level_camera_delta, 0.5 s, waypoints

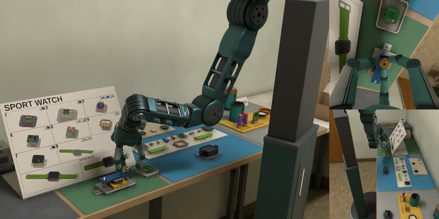R -98 635 1268, 0 100 0, 49 0 -87, 24, tips 0 -20 151, 18 10 151, -18 10 151. Base. Camera 694, 1 32 95, 100 -5 0

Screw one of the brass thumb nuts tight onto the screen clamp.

R501500500500374500495t500501500i495498498m505497498
